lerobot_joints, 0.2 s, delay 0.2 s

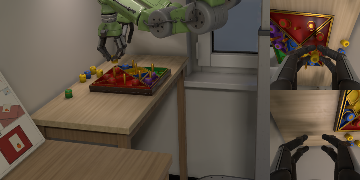R joints 7 3 47 71 126 142 27, 563 -254 854, 18 0 -98, 0 100 0, 38, tips 18 -27 147, 18 27 147, -18 26 146, -18 -27 146. L joints -25 2 63 45 129 140 -25, 513 -17 850, 1 -6 -100, 100 6 1, 2, tips 18 12 144, 18 -6 142, -18 -19 146, -18 19 147. Torso joints 644. Base. Camera -202 1566 1340, 35 -87 -34, -94 -35 -6
{"right_j1.pos": 7.4, "right_j2.pos": 2.7, "right_j3.pos": 46.6, "right_j4.pos": 71.0, "right_j5.pos": 125.7, "right_j6.pos": 142.4, "right_j7.pos": 27.5, "right_grip.pos": 30, "right_thumb_x.pos": 18.4, "right_thumb_y.pos": -27.3, "right_thumb_z.pos": 146.8, "right_index_x.pos": 18.4, "right_index_y.pos": 26.9, "right_index_z.pos": 146.8, "right_middle_x.pos": -18.4, "right_middle_y.pos": 26.2, "right_middle_z.pos": 146.1, "right_ring_x.pos": -18.4, "right_ring_y.pos": -26.5, "right_ring_z.pos": 146.3, "left_j1.pos": -25.1, "left_j2.pos": 2.4, "left_j3.pos": 63.4, "left_j4.pos": 45.4, "left_j5.pos": 128.6, "left_j6.pos": 140.3, "left_j7.pos": -24.6, "left_grip.pos": 1, "left_thumb_x.pos": 18.4, "left_thumb_y.pos": 11.8, "left_thumb_z.pos": 143.5, "left_index_x.pos": 18.4, "left_index_y.pos": -5.8, "left_index_z.pos": 142.2, "left_middle_x.pos": -18.4, "left_middle_y.pos": -19.2, "left_middle_z.pos": 146.2, "left_ring_x.pos": -18.4, "left_ring_y.pos": 18.9, "left_ring_z.pos": 146.6, "t1.pos": 644.5, "forward.pos": 0.0, "left.pos": 0.0, "turn_left.pos": 0.0}

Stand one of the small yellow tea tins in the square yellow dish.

{"right_j1.pos": 7.4, "right_j2.pos": 2.7, "right_j3.pos": 46.5, "right_j4.pos": 71.1, "right_j5.pos": 125.8, "right_j6.pos": 142.4, "right_j7.pos": 27.5, "right_grip.pos": 30, "right_thumb_x.pos": 18.4, "right_thumb_y.pos": -27.7, "right_thumb_z.pos": 146.8, "right_index_x.pos": 18.4, "right_index_y.pos": 27.2, "right_index_z.pos": 146.8, "right_middle_x.pos": -18.4, "right_middle_y.pos": 26.0, "right_middle_z.pos": 146.1, "right_ring_x.pos": -18.4, "right_ring_y.pos": -26.8, "right_ring_z.pos": 146.3, "left_j1.pos": -33.1, "left_j2.pos": -5.3, "left_j3.pos": 71.3, "left_j4.pos": 44.0, "left_j5.pos": 128.4, "left_j6.pos": 141.0, "left_j7.pos": -46.5, "left_grip.pos": 1, "left_thumb_x.pos": 18.7, "left_thumb_y.pos": 11.4, "left_thumb_z.pos": 143.2, "left_index_x.pos": 18.4, "left_index_y.pos": -5.9, "left_index_z.pos": 142.1, "left_middle_x.pos": -18.4, "left_middle_y.pos": -5.2, "left_middle_z.pos": 141.6, "left_ring_x.pos": -18.4, "left_ring_y.pos": 5.0, "left_ring_z.pos": 141.8, "t1.pos": 644.5, "forward.pos": 0.0, "left.pos": 0.1, "turn_left.pos": 0.0}
